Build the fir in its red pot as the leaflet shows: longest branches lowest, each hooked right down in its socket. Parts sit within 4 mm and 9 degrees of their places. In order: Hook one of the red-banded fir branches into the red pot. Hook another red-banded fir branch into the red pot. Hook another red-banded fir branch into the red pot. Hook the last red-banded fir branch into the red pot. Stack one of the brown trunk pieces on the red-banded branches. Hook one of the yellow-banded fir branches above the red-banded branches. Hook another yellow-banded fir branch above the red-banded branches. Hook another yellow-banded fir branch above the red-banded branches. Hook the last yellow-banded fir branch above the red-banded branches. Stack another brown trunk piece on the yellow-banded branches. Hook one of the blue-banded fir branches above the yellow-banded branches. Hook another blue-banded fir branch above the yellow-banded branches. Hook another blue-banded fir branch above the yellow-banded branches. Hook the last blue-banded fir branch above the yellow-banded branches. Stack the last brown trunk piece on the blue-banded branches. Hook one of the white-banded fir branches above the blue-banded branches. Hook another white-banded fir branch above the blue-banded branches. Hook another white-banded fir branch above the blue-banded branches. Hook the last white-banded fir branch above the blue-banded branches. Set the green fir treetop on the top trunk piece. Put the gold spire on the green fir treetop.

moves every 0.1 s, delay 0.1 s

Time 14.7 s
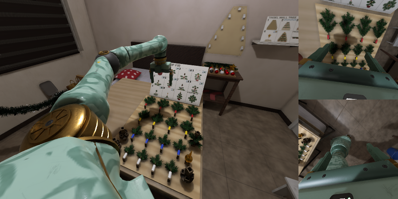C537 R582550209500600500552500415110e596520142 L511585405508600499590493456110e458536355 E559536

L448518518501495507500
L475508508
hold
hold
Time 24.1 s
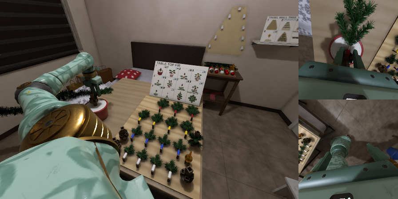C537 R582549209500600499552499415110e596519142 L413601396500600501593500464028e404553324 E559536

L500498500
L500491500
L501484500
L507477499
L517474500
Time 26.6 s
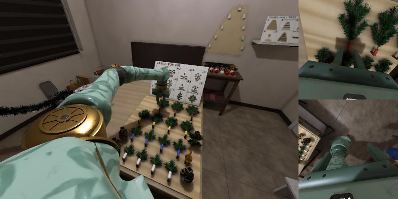C537 R582549209500600499552499415110e596519142 L518622399499600500593501462028e463549355 E559536

hold
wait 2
L499499501
L498499501
hold
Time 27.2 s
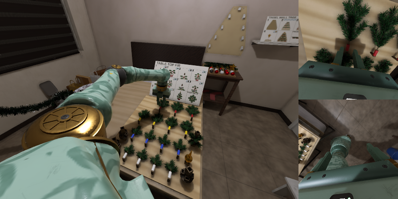C537 R582549209500600499552499415110e596519142 L518622400500600501593500462028e463549355 E559536

hold
L499500500
L500506501
L500512502499499500500
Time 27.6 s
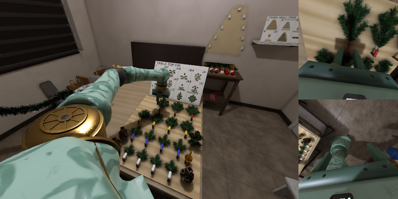C537 R582549209500600499552499415110e596519142 L517623400500600501593500462028e463549355 E559536

L500516501
L500518500
L500516500
L500512500
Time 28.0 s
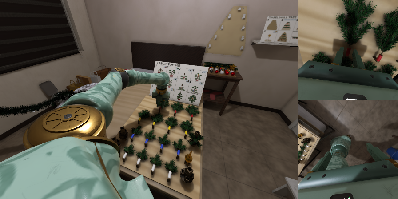C537 R582549209500600499552499415110e596519142 L517630400500600500593500463028e466552355 E559536

L500506500
hold
hold
L499499499500500500472
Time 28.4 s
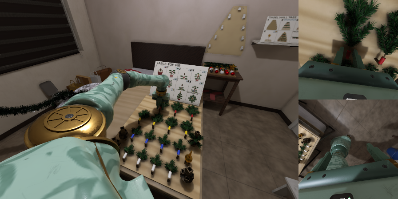C537 R582549209500600499552499415110e596519142 L518632400500600500593500463028e467554355 E559536

hold
hold
L500500500
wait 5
L500500499
hold
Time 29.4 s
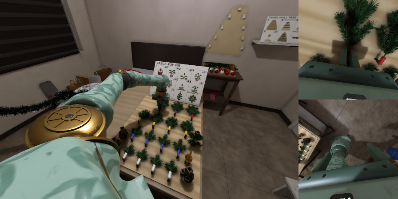C537 R582549209500600499552499415110e596519142 L518632400500600500593500463010e467554355 E559536

hold
L500500500
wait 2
L500496500
L499489500
L492480498500502500500
L480474496500504499500
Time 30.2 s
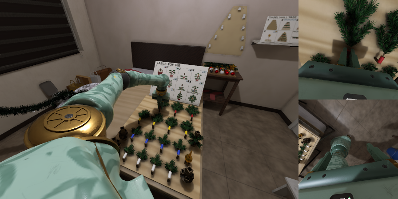C537 R582549209500600499552499415110e596519142 L517630400500600500593500463010e466553355 E559536

L466471495500510499500
L455470493500518500500
L449470491500524500500
L446471491499527500500
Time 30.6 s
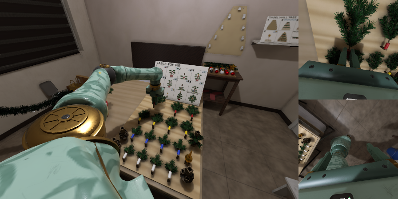C537 R582549209500600499552499415110e596519142 L505619398501600501586500449010e449548354 E559536

L445473491499528501500
L445475491500528501500
L445475491500528500500
L444475491499528500500e460500475
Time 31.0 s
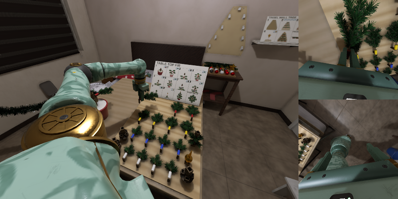C537 R582549209500600499552499415110e596519142 L482607394501600500559500419010e428544346 E559536

L443476491499528500500e464503473
L444478491500528501500e467505472
L444478491500528501500e471504472
L443478491500528500500e475505474
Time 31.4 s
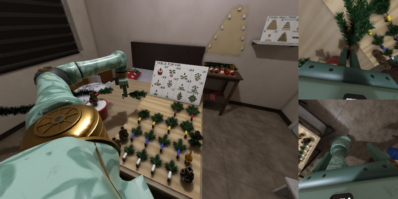C537 R582549209500600499552499415110e596519142 L458597390501600500522500402010e412545334 E559536

L443480491500528500500e478504475
L445481491500527500500e482506477
L450484492500523501500
L457487493500518501500
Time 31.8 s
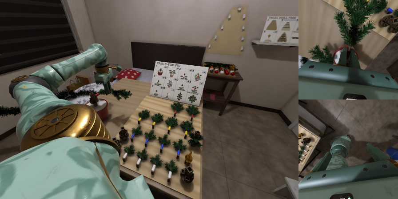C536 R582550209500600499552499415110e596520142 L435588387501600499481500402010e403547324 E559536

L468492495500511501500
L479497496500505500500
L488499498
hold
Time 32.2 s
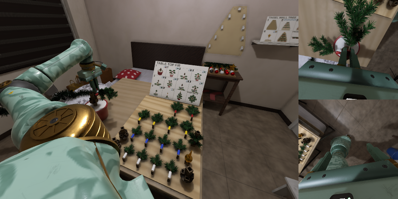C537 R582549209500600500552499415110e596519142 L420585384501600499464499407010e399548318 E559536

hold
L500501500
L499507500
L497514501500501501500e501512500
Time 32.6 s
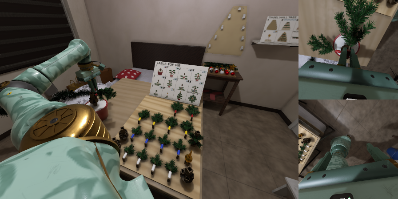C537 R582549209500600499552499415110e596519142 L419585384500600499464499407010e399548318 E559536

L497520501e501514500
L498523501e501515499
L498520500
L499515500500499500500
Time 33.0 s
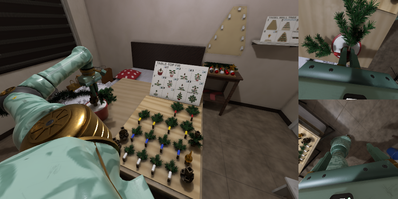C537 R582550209500600500552499415110e596520142 L418593384499600499463499407010e399554317 E559536

L499512500
L499511500500500500500
L499510500
L499508500
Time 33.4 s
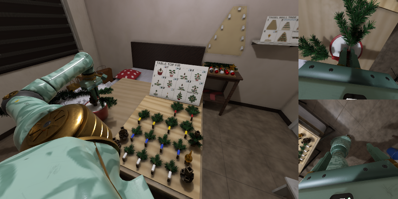C537 R582549209500600500552499415110e596519142 L418599384499600498464498407010e399556317 E559536

L499505500
hold
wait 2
L499500500
hold
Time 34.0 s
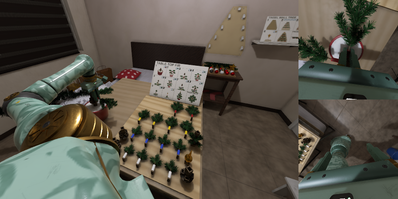C537 R582549209500600499552499415110e596519142 L418601384499600499463498407010e399557317 E559536

hold
hold
L500500500
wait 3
L499500500500500500518
hold
L499501500
hold
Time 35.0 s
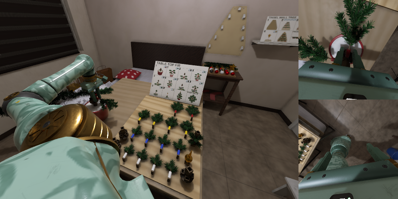C537 R582549209500600499552499415110e596519142 L418601385499600498464498407028e399557317 E559536

hold
hold
L500497500
L500492500
L501485500
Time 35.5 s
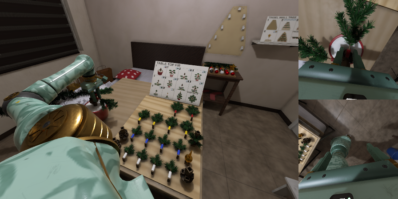C537 R582549209500600499552499415110e596519142 L418601385499600498464498407028e399557317 E559536

L506476499
L514472500500498500500
L532475501500493500500e506481513
L548483501499488500500e510484517
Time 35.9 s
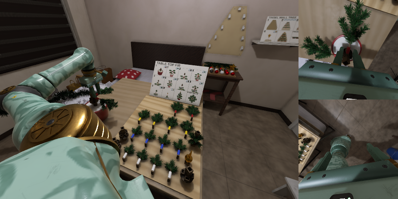C537 R582549209500600499552499415110e596519142 L421592385499600499465499406028e399551318 E559536

L558492501499483500500e514485521
L561499501499479500500e518487524
L561504502499478500500e522491526
L562507502500477500500e525494527
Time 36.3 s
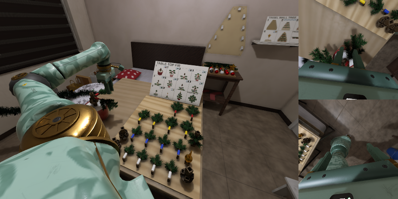C537 R582549209500600499552499415110e596519142 L444588386499600498488498401028e405545327 E559536

L561509502500477500500e528497527
L561511501500477499500
L560513501500477499500
L561514502500477499500
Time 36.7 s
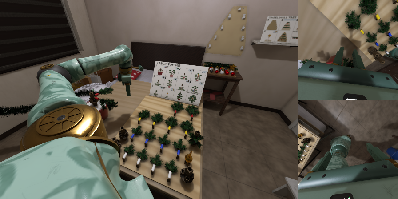C537 R582549209500600499552499415110e596519142 L470591387499600498522499402028e418543339 E559536

L560515503500477500500
L559516502501477500500
L559518502501477500500
L559519503501477499500
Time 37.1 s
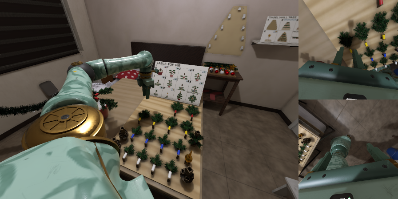C537 R582549209500600499552499415110e596519142 L496598387499600498553499415028e436544349 E559536

L559521503501477499500e550506512
L558522503501477500500
L556523503501478500500
L552525503501479499500
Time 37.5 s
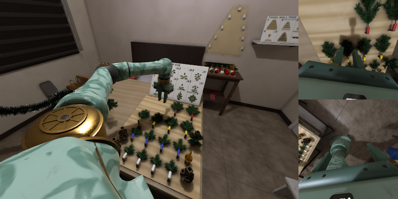C537 R582549209500600499552499415110e596519142 L521607388499600499579500438028e458547355 E559536

L544526503502483499500
L533524502501488499500
L519519502501494499500
L508513502
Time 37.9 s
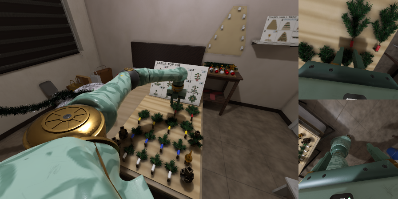C537 R582549209500600499552499415110e595519142 L541618389500600499592500460028e479552354 E559536

L502506502501499500500
L500502501501499500500
hold
hold
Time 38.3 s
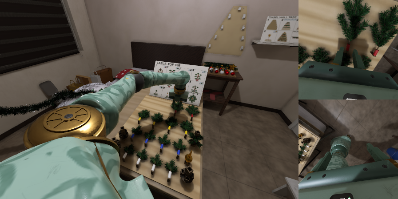C537 R582549209500600499552499415110e596519142 L543622389500600500592500462028e482554353 E559536

hold
hold
L500498501
hold
hold
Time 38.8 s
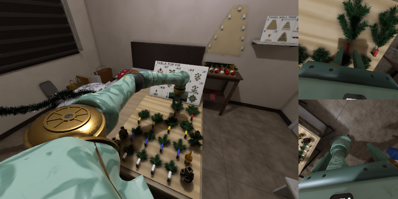C537 R582549209500600499552499415110e596519142 L543622389500600500592500462028e482554353 E559536

L499501500
L499506501
L500512502500499500500
L500516501
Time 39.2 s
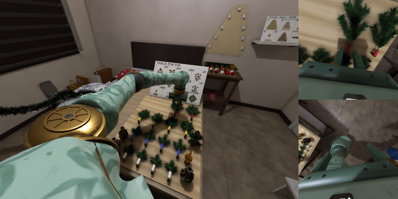C537 R582549209500600499552499415110e596519142 L543623390500600500592500462028e482555353 E559536

L500517500
L500516500
L500512500
L499506500
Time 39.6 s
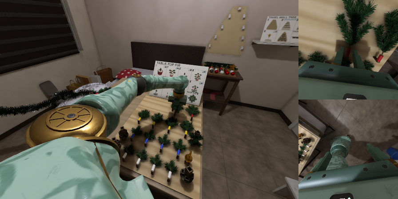C537 R582549209500600499552499415110e596519142 L543630390500600500593500463028e484558352 E559536

L500501500
hold
L500500499500500500472
hold
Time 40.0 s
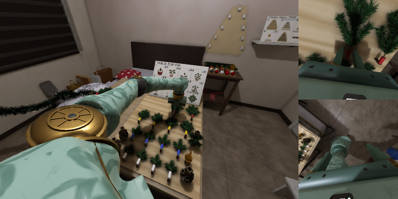C537 R582549209500600499552499415110e596519142 L543632390500600500593500463028e485559352 E559536

hold
L499499500
hold
L500499500
hold
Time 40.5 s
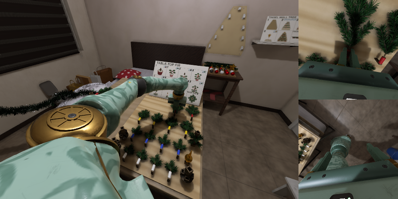C537 R582549209500600499552499415110e596519142 L543632390500600500593500463010e484559352 E559536

hold
hold
hold
L499492500
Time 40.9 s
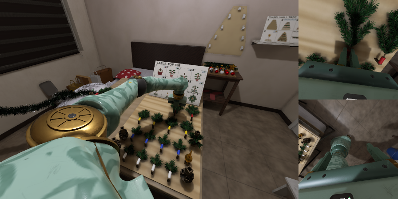C537 R582549209500600499552499415110e596519142 L543632390500600500593500463010e485559352 E559536

L496483500
L484472500
L469466500
L456463500
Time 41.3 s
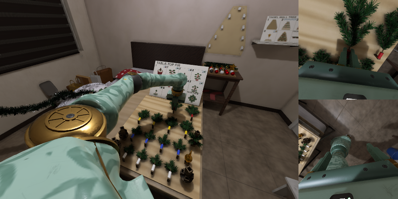C537 R582549209500600499552499415110e595519142 L539623390500600501593500463010e480556353 E559536

L448465500
L444467500
L442469501
L441470500
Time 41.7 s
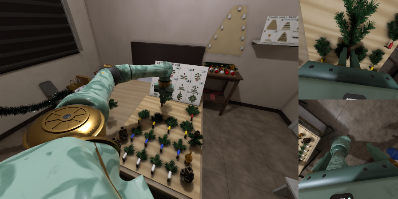C537 R582549209500600499552500415110e596519142 L517609390501600501593500463010e457549355 E559536

L441471500
L440473501499496501500
L440474501500491501500
L440475501500483501500
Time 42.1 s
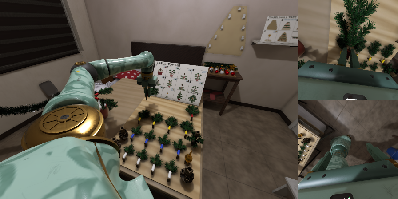C537 R582549209500600499552499415110e596519142 L492597391501600501594500467010e436544349 E559536

L440476501499476500500
L440477501499471500500e466500478
L439478501499469501500e469499476
L438480501499468501500e472497476
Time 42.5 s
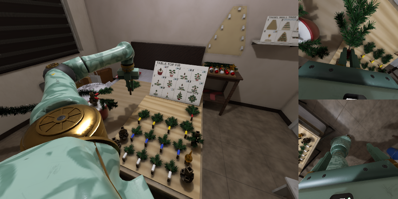C537 R582549209500600499552499415110e596519142 L467587391501600501600499502010e419543340 E559536

L437481501500468501500e475495477
L437482501500468500500e478494478
L436483501500468500500e481492479
L436486501500468501500e484491480
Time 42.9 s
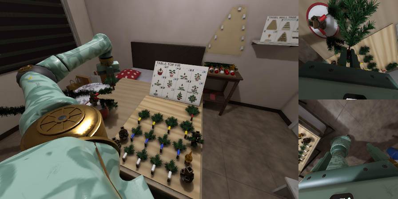C537 R582549209500600500552499415110e596519142 L440579391501600501588499548010e408541330 E559536

L436489501500469501500e487492483
L437495501500469500500e489495485
L439502501501470500500e491498488
L450512501501475501500e494503492
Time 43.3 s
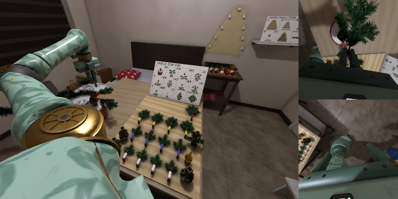C537 R582549209500600500552499415110e596520142 L414576392500600501557499582010e402538323 E559536

L464519501501482501500e496508495
L480520501500489501500
L491516501
L497508500
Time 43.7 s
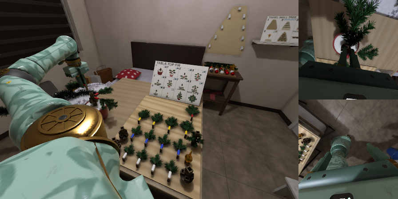C537 R582549209500600500552499415110e596519142 L400583392500600501536499593010e400540320 E559536

L500502500501500500500
hold
L500500499
hold
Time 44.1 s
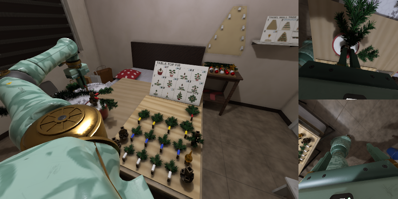C537 R582549209500600499552499415110e596519142 L400584392499600502536499593010e400541320 E559536

L500501500
L501507499
L502514498499500500500
L502520498
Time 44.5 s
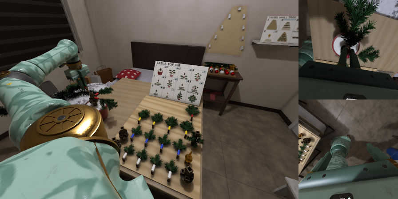C537 R582549209500600499552499415110e596519142 L400587391499600501537499593010e400541319 E559536

L502523499500500501500e499513500
L501520499500500501500
L500515499
L499512499
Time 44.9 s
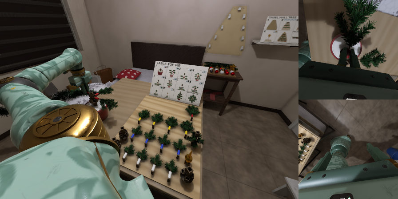C537 R582549209500600499552499415110e596519142 L401596391498600500537500593010e399546319 E559536

L500511500
L499510500
L499508500
L499504500
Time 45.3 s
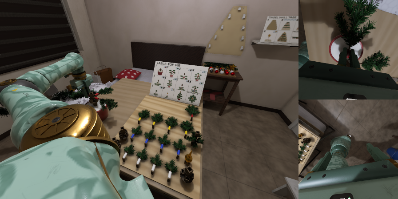C537 R582549209500600499552499415110e596519142 L401601391499600500537500593010e399547319 E559536

hold
hold
L500500500500500500500
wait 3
L499500500500500500518
